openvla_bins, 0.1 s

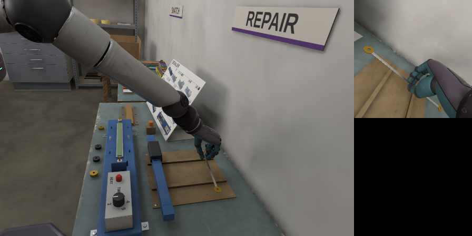R 96 127 723, -2 89 46, 97 -9 22, 3, tips 15 37 124, 23 56 125, 6 55 126, -10 41 63, -21 39 57. Base. Camera 511, 8 -89 -45

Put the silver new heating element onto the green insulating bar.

125 117 124 127 128 127 0 128 128 128 128 128 128 128 128 128 128 128 128 128 128 128 128 128 128
